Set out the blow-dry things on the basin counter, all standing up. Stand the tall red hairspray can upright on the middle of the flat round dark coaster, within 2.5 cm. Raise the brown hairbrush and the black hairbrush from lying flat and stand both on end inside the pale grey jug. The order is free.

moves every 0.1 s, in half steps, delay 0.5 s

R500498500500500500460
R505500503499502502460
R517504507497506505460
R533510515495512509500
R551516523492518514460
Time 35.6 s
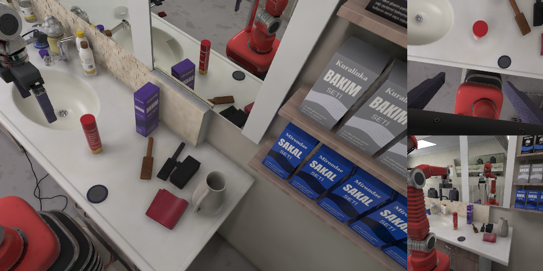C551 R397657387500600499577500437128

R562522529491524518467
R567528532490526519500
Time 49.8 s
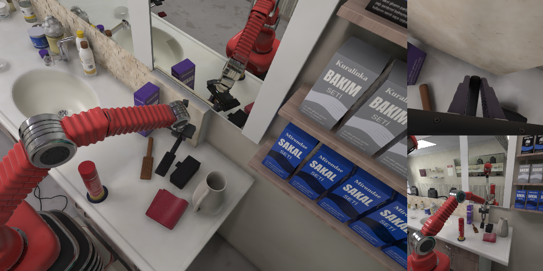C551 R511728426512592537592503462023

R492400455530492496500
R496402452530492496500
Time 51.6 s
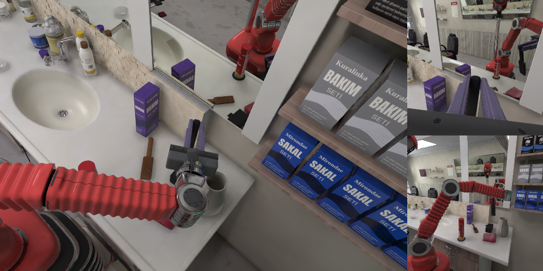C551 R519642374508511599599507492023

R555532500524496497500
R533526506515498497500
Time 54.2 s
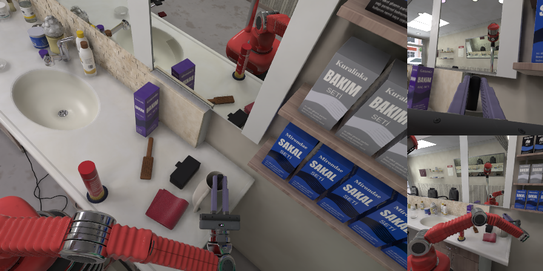C551 R545691357499471596600501501023

R500498500502500501500
hold
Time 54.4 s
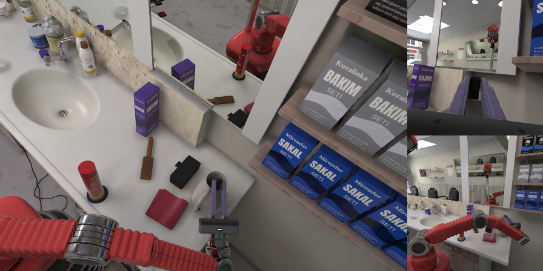C551 R545696355499468595600500501023

hold
R500496500501500498517
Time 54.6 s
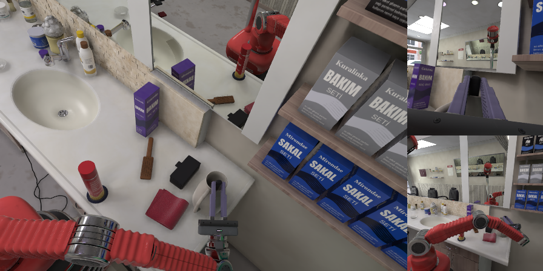C551 R545696354499468595600500501023

hold
R498498499500500500500
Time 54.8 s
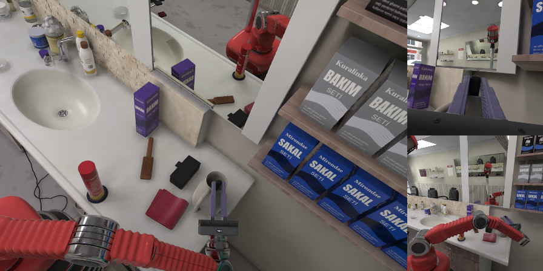C551 R545696354499468595600500501023

hold
hold
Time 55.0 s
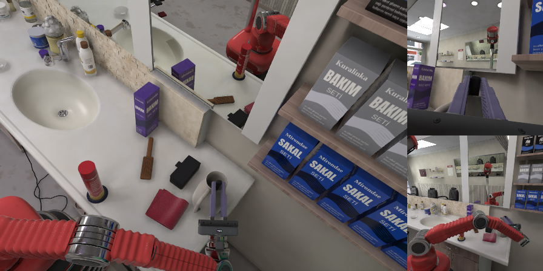C551 R545696355499467594600501501023

hold
hold
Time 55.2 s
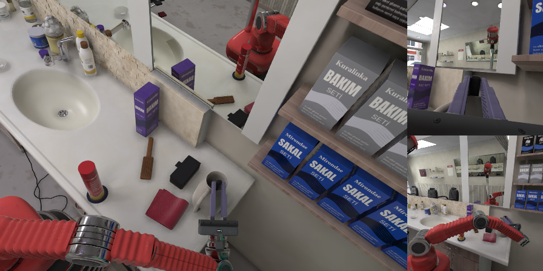C551 R545696355499467594600500501023

hold
R501486494
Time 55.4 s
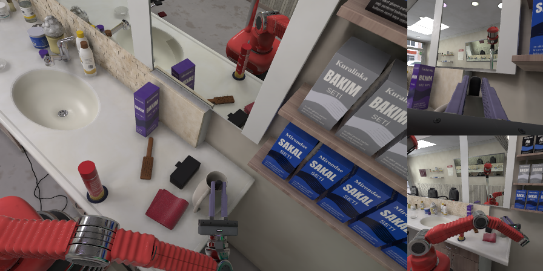C551 R545696355499467594600500501027

R502470488
R500450479
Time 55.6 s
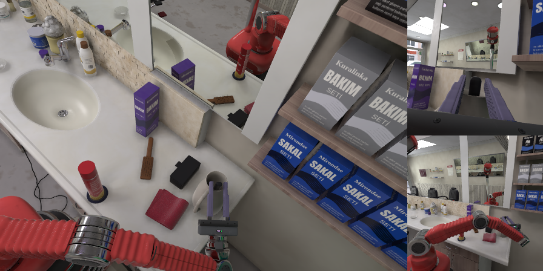C551 R545696354499467594600500501040

R499434472498500499534
R496426469493500501500
R492426473486500501500
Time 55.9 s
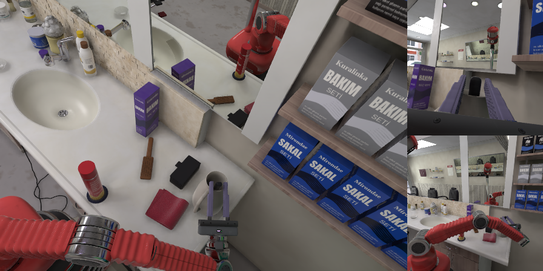C551 R545696354499467594600500501040

R481436481475500500500
R468450492469500499500
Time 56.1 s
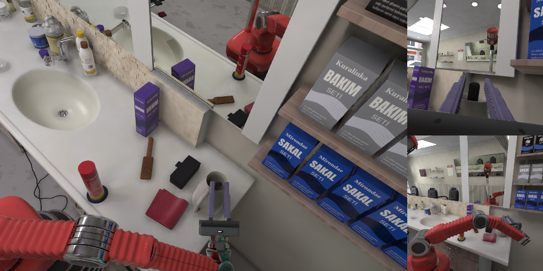C551 R545692353499467594600500501040

R454472505464500499500
R442494519462500500500
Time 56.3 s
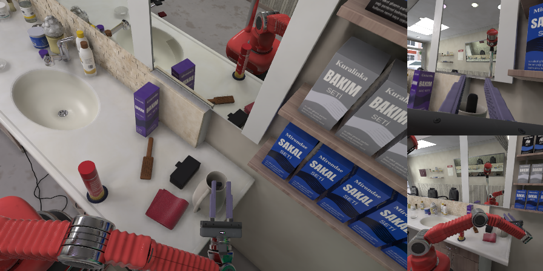C551 R545685350499468595600500501040

R437514528462500500500
R437528532462500498500
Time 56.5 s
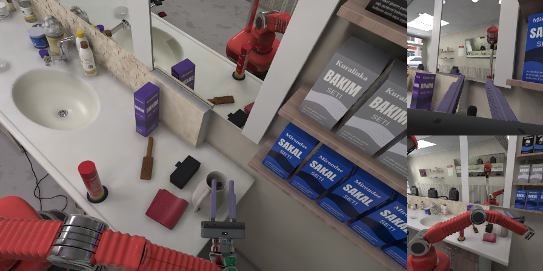C551 R544678347499475597600501501051

R438536535462498498500
R440540536462498500500
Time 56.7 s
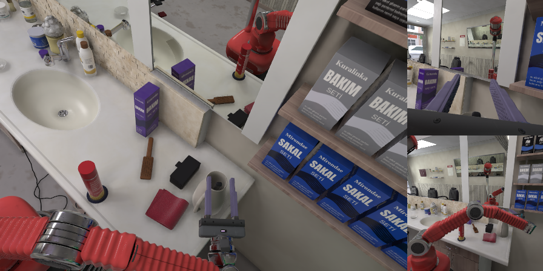C551 R541674346499483599600500501064

R443544535462498500500
R444546531462500500500
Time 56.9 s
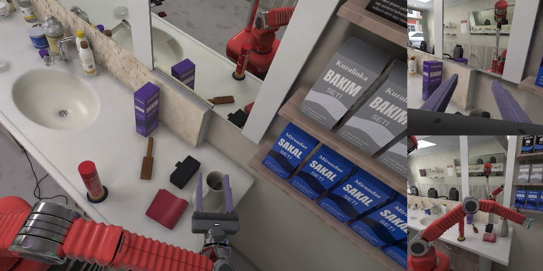C551 R534673349500501600600501500074

R446548532462500500500
R447548531462498500500
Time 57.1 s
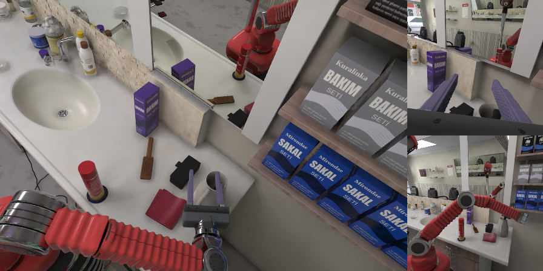C551 R529676352500511599600500500074

R449550532459498501500
R450550530459500501500
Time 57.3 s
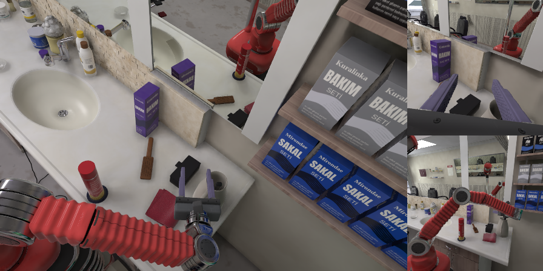C551 R521682357499528596600500501074

R450550530462500500500
R451552528463500501500
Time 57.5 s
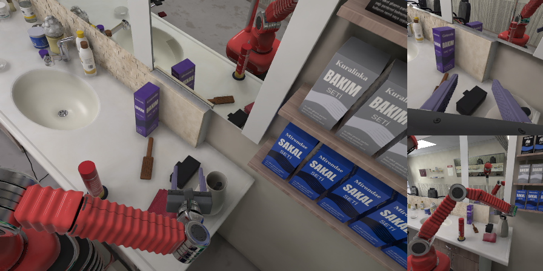C551 R515687360499540591600500501074

R452552526462500500500
R452552526462500500500
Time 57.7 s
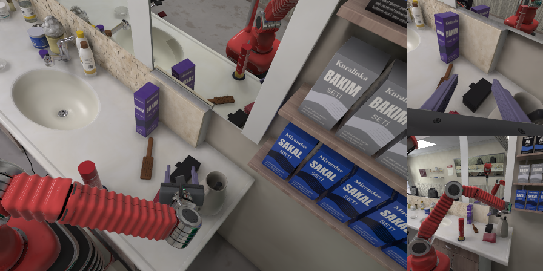C551 R509693364499553585600500501074

R454552525462500500500
R456552526462498500500
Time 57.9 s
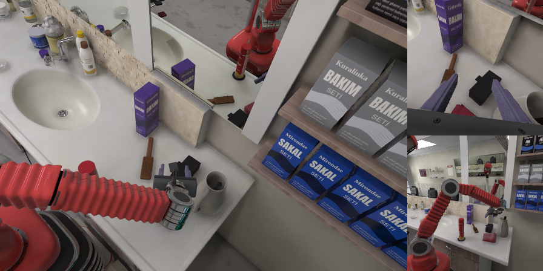C551 R504699367499565576600501501074

R457552525462498500500
R455554524464500499500
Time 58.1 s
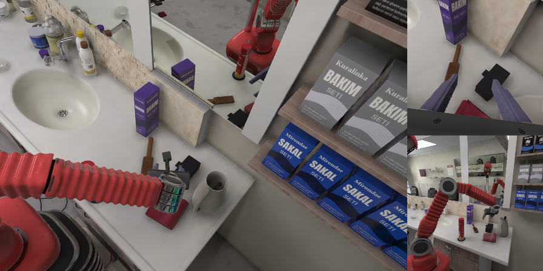C551 R498705370498575566600501501074

R458556523464500499500
R462556520463500501500
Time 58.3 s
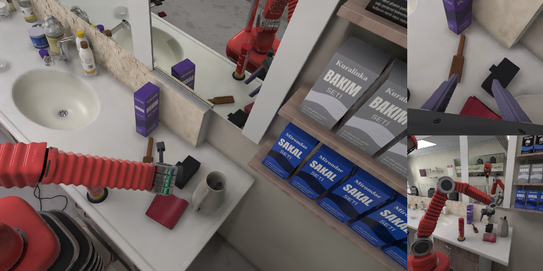C551 R493711373499583555600501501074

R466556516463500501500
R473552513467500498500
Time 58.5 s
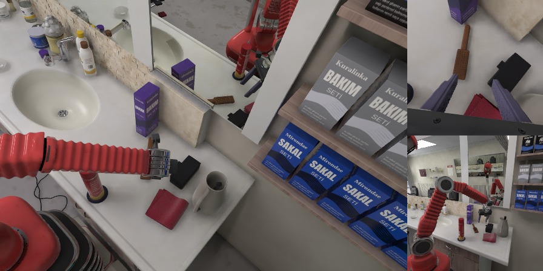C551 R489716376498590543600501502074

R482542508476500498500
R488526505485500499500
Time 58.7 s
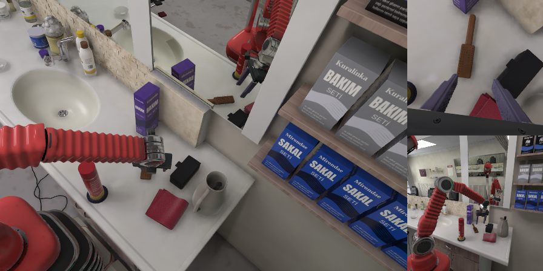C551 R484723379499595530600501501074

R495510502491500500500
hold
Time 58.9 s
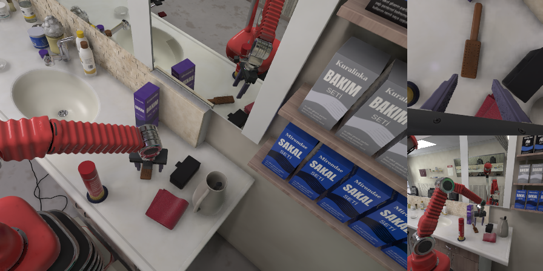C551 R480729381499599517600501501074

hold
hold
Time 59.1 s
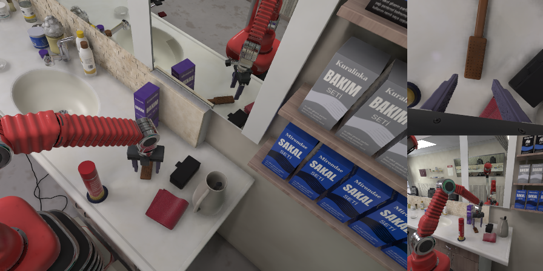C551 R477735382499600505600501501074

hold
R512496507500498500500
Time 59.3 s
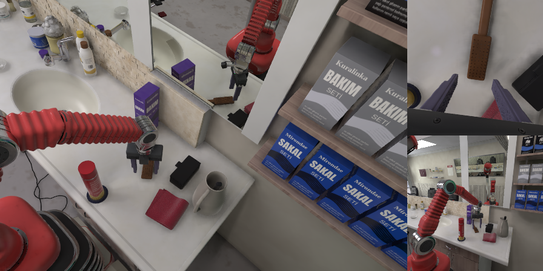C551 R476737382500600500600500501074

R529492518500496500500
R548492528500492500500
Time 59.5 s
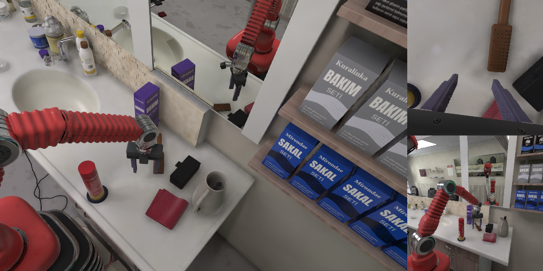C551 R476737382500600499600500501074

R559494534500490500500
R552500530500492500500
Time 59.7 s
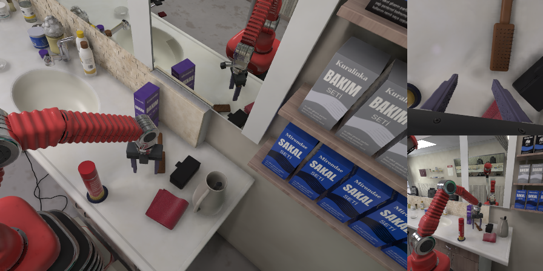C551 R476737382500600499600500501074

R534504521502494501500
R515504510
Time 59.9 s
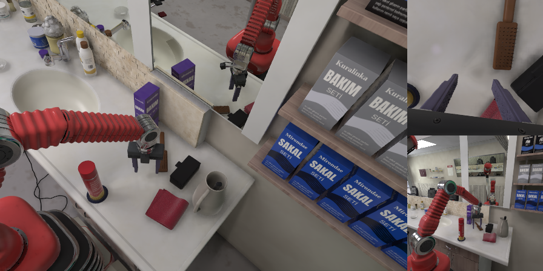C551 R478737383499600499600501502074

R504500502501500498500
hold
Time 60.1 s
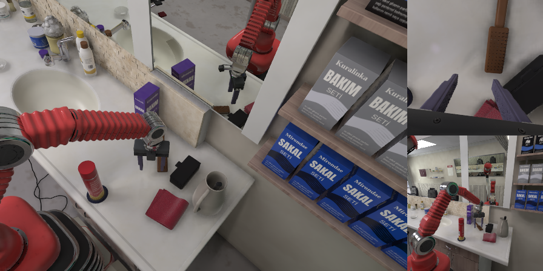C551 R484736387499600499600501506074

hold
R504500502500500500488
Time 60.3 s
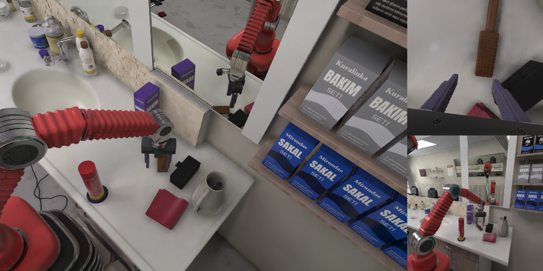C551 R488737389499600499600501508074

R508502506
R511510508500498500500
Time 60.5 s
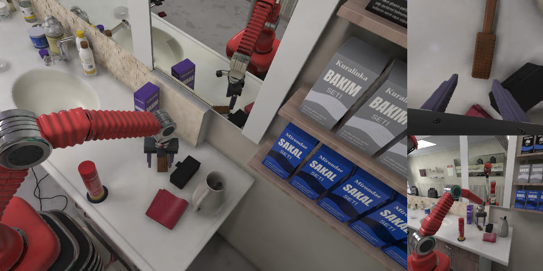C551 R490737391499600499600501509074

R513516509
R511524508500498500500
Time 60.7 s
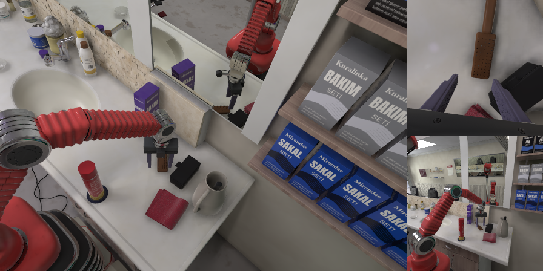C551 R490737391499600500600501509074

R508532506
R504536502
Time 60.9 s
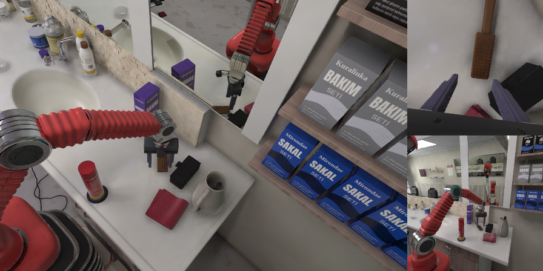C551 R491738391499600499600501509074

R500536500500500500460
R500526500500500500460
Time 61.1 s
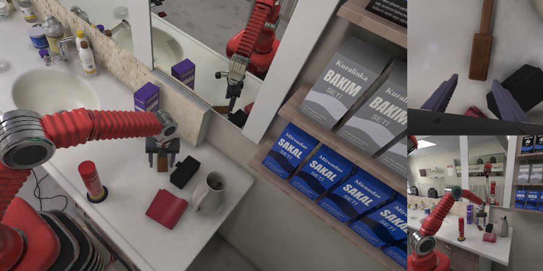C551 R492739392499600499599501510072

R500516500501500498460
R498508499501500498460
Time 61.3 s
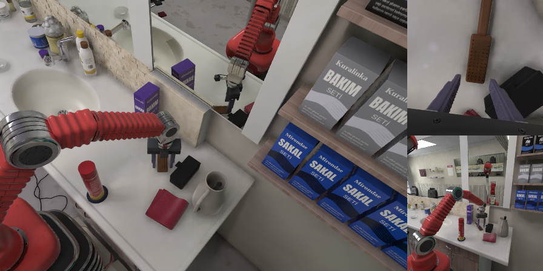C551 R493742393499600499599501511062

R498508499500500500490
R498508499500500500490
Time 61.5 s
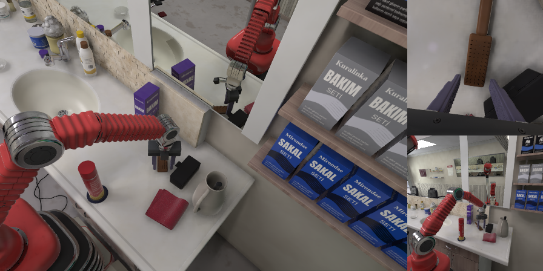C551 R494746393499600499599501511062

R498508499500500500490
hold
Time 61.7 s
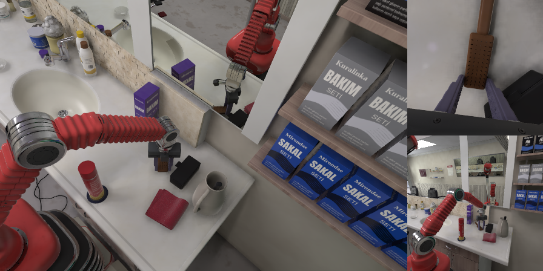C551 R494749393499600499599501511048

hold
hold
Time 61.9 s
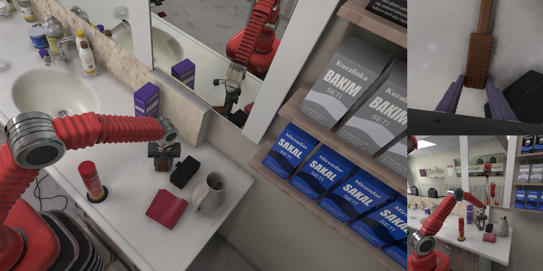C551 R494749393499600499599501511047

hold
hold
R500498500
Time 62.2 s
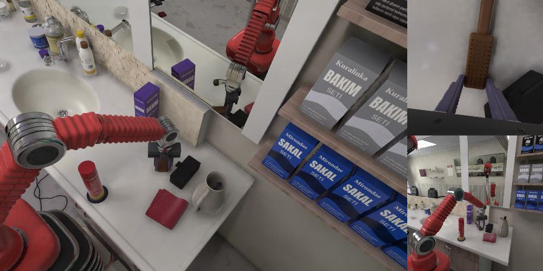C551 R494749393499600499599501511047

R498486499
R495466497502504501500
R489448494505512503500
R482442491508524506500
R474444486508532511500
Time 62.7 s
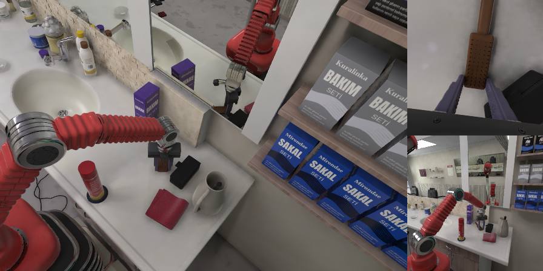C551 R494749393499600499599501511047

R472444485509538512500
R477444483510540515500
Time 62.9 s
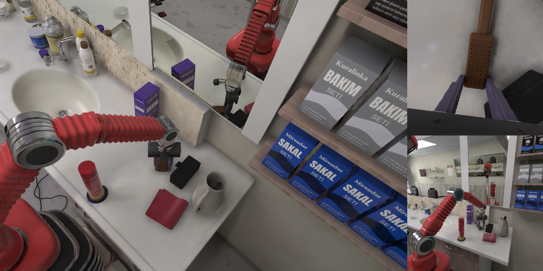C551 R493747393499600499599501510047

R483442482512540516500
R484442483512540516500
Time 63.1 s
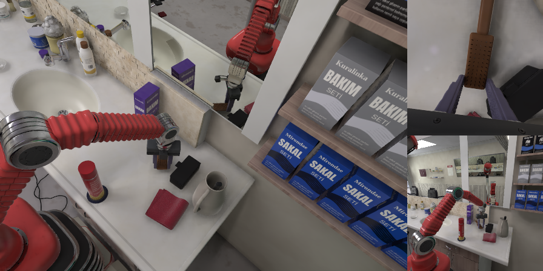C551 R492741392498600501600502504047

R487438482509540516500
R490438481509538516500
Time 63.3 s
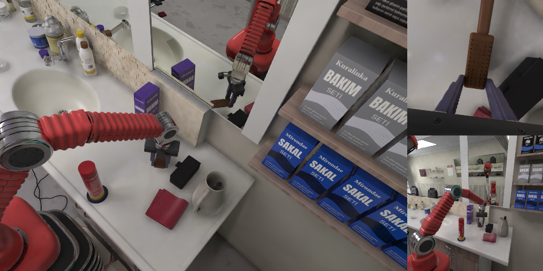C551 R489736391494600505599506491047

R494438481511538517500
R497438480511538517500
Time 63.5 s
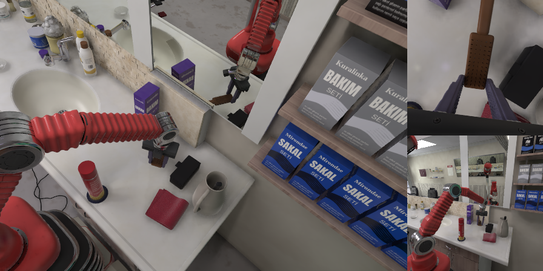C551 R487730389490599510596512476047

R499438481510538519500
R500436479510538519500
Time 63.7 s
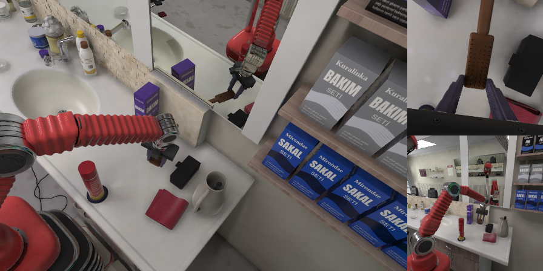C551 R486724387487598516591518462047

R501436480510538519500
R503436481512536520500
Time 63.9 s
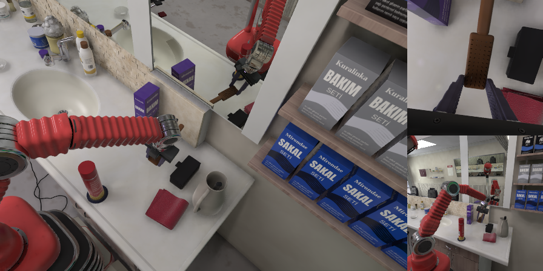C551 R485717385484596522583525451047

R506434480511536522500
R509434480511536522500
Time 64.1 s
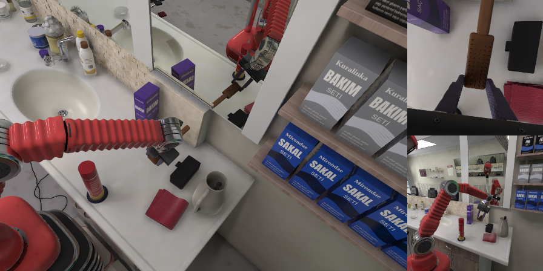C551 R484711383481594528573532440047

R510434481513536523500
R513434480513536523500
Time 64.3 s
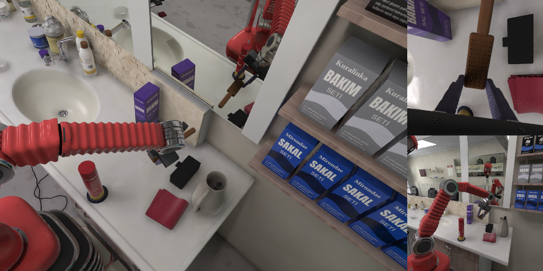C551 R485704381479592534561539432047

R513432480512534525500
R513432480514532525500
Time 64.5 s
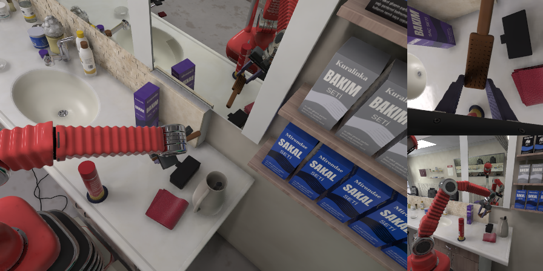C551 R485697379478588541548547426047

R516432479515532526500
R519432478515532526500
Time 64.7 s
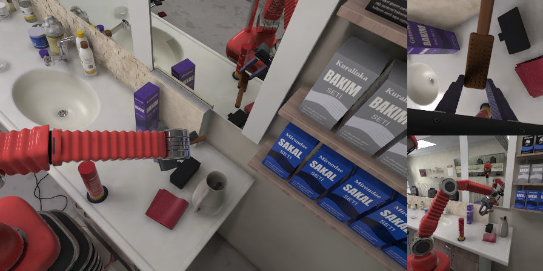C551 R486690377477585548533553422047

R520430479514532528500
R521430477514530528500
